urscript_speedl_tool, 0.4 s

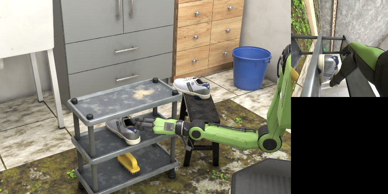R 6 853 1389, -66 34 67, -74 -44 -51, 96, tips 15 -13 123, 21 104 125, 4 106 125, -12 107 122. Camera 1217, 0 45 89, 100 0 0

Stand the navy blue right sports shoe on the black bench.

speedl(in_tool([0.004, 0.012, 0.007, 0.03, 0.03, -0.04]), a=5)
rq_move(0)
set_thumb([0.000, 0.000, 0.000])
set_index([0.000, 0.000, 0.000])
set_middle([0.000, 0.000, 0.000])
set_ring([0.000, 0.000, 0.000])
